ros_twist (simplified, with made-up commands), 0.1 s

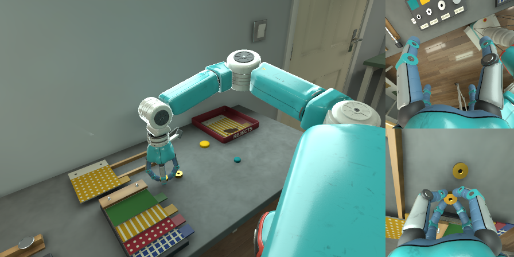R 485 -159 26, 0 0 -100, -61 79 0, 18, tips 0 -14 123, 16 0 123, 0 18 123, -16 0 123. L 429 358 320, 0 0 -100, 0 -100 0, 126, tips 0 73 123, 73 0 123, 0 -73 123, -73 0 123. Base. Camera 118 292 519, 43 -75 -50, -88 -48 -4

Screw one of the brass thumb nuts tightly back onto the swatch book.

right_twist: {linear: {x: 0.008, y: 0.008, z: 0.152}, angular: {x: 0.02, y: -0.03, z: 1.55}}
right_gripper: {position: 0.004}
right_thumb: {thumb_x: 0.000, thumb_y: 0.000, thumb_z: 0.000}
right_index: {index_x: 0.000, index_y: 0.000, index_z: 0.000}
right_middle: {middle_x: 0.000, middle_y: 0.000, middle_z: 0.000}
right_ring: {ring_x: 0.000, ring_y: 0.000, ring_z: 0.000}
left_twist: {linear: {x: 0.000, y: 0.000, z: 0.000}, angular: {x: 0.00, y: 0.00, z: 0.00}}
left_gripper: {position: 0.126}
left_thumb: {thumb_x: 0.000, thumb_y: 0.000, thumb_z: 0.000}
left_index: {index_x: 0.000, index_y: 0.000, index_z: 0.000}
left_middle: {middle_x: 0.000, middle_y: 0.000, middle_z: 0.000}
left_ring: {ring_x: 0.000, ring_y: 0.000, ring_z: 0.000}
cmd_vel: {linear: {x: 0.000, y: 0.000}, angular: {z: 0.00}}
